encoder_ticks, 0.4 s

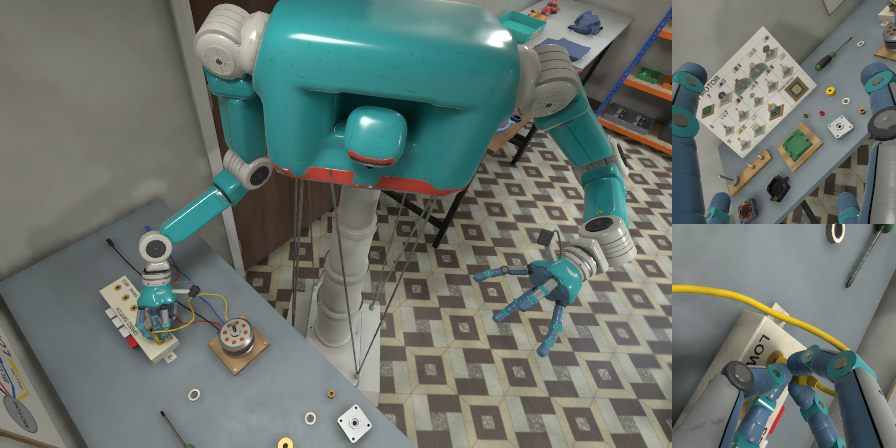R joints -11 -2 35 86 45 -52 -17, 332 -441 52, 67 10 -74, 59 -68 44, 2, tips 0 -2 120, 12 0 121, 0 14 121, -6 0 123. L joints -17 52 -1 131 -89 40 -124, 347 257 378, 54 -75 -37, -77 -63 15, 126, tips 0 73 123, 73 0 123, 0 -73 123, -73 0 123. Torso joints 679. Base. Camera 650 -57 896, -66 1 -76, -9 99 8
1920,2027,2447,3023,2558,1455,1852,2,0,-2,120,12,0,121,0,14,121,-6,0,123,1850,2645,2041,3540,1036,2507,632,126,0,73,123,73,0,123,0,-73,123,-73,0,123,679,0,0,2048

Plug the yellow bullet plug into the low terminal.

1926,2031,2447,3002,2562,1465,1843,0,0,22,98,-22,0,90,0,-21,90,31,0,83,1852,2645,2039,3540,1033,2507,636,126,0,73,123,73,0,123,0,-73,123,-73,0,123,679,0,0,2048
